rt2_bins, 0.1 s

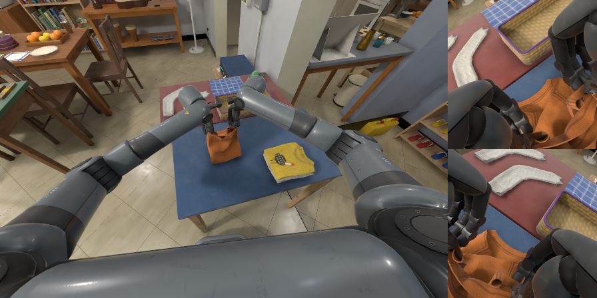R 622 -105 121, -35 9 -93, 91 25 -32, 0, tips 17 41 122, 24 57 124, 6 57 124, -13 52 121. L 602 5 118, -32 -20 -93, -95 -1 33, 0, tips 17 -43 121, 24 -56 124, 6 -54 123, -13 -52 121. Camera 122 -8 649, 57 -6 -82, -10 -99 0

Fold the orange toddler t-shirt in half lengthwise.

0 133 128 122 127 131 126 255 128 128 128 128 128 128 128 128 128 128 128 128 132 129 123 130 131 129 255 128 128 128 128 128 128 128 128 128 128 128 128
